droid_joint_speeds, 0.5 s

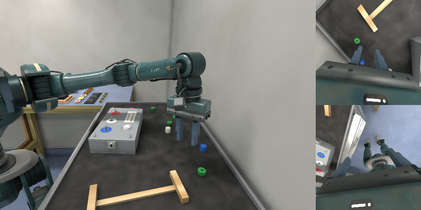R joints 126 7 -81 97 -52 97 -84, 284 52 1300, 0 0 -100, 0 -100 0, 110. L joints 106 52 -93 57 -88 99 103, 556 457 1195, 7 1 -100, -99 -14 -7, 36. Torso joints 500. Base. Camera 778 105 1457, -65 66 -37, 70 71 3

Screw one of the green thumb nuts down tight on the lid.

[0.00, -0.01, 0.00, 0.00, 0.00, 0.00, 0.00, 0.00, -0.18, -0.49, -0.02, -0.98, -0.05, -0.14, -0.07, 0.67, 0.000, 0.000, 0.000, 0.000]
